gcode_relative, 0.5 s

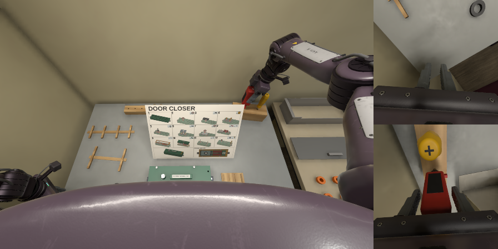R 631 -319 177, 2 21 -98, -99 12 0, 62. L 178 488 123, 0 0 -100, -63 -78 0, 18. Base. Head 0 60. Camera 122 2 769, 50 0 -87, 0 -100 0

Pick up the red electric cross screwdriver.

T1 G91 G1 X-0.3 Y-0.3 Z-6.3 A0.0 B0.0 C0.0 S21.8
T2 G91 G1 X-0.6 Y-0.3 Z0.2
